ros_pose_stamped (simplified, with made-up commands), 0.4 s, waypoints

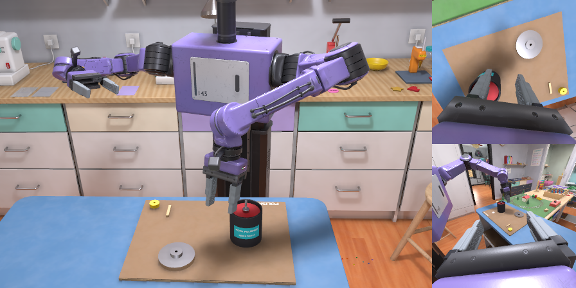R 322 -320 294, 39 91 -12, 91 -37 18, 94. L 567 159 141, 22 -5 -97, -18 -98 1, 53. Camera 1386 466 773, -82 -32 -47, -35 94 -3
right_pose: {position: {x: 0.3217, y: -0.3198, z: 0.2944}, orientation: {x: -0.586, y: -0.468, z: -0.584, w: 0.311}}
right_gripper: {position: 0.0940}
left_pose: {position: {x: 0.5669, y: 0.1592, z: 0.1411}, orientation: {x: 0.989, y: -0.092, z: 0.111, w: 0.015}}
left_gripper: {position: 0.0527}

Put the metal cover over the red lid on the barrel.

right_pose: {position: {x: 0.3221, y: -0.3198, z: 0.2942}, orientation: {x: -0.586, y: -0.468, z: -0.584, w: 0.311}}
left_pose: {position: {x: 0.6381, y: 0.0819, z: 0.0888}, orientation: {x: 0.966, y: -0.137, z: 0.216, w: 0.032}}
left_gripper: {position: 0.0526}
